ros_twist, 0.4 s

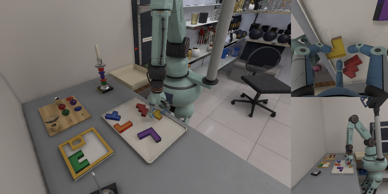R 264 101 24, 0 0 -100, 72 -70 0, 45, tips 0 -30 132, 26 15 132, -26 15 132. Base. Camera 696 496 542, -55 -61 -57, -74 68 -2

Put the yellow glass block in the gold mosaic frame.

twist: {linear: {x: 0.000, y: 0.001, z: -0.015}, angular: {x: 0.01, y: 0.02, z: 0.00}}
gripper: {position: 0.045}
thumb: {thumb_x: 0.000, thumb_y: 0.000, thumb_z: 0.000}
index: {index_x: 0.000, index_y: 0.000, index_z: 0.000}
middle: {middle_x: 0.000, middle_y: 0.000, middle_z: 0.000}
cmd_vel: {linear: {x: 0.000, y: 0.000}, angular: {z: 0.000}}
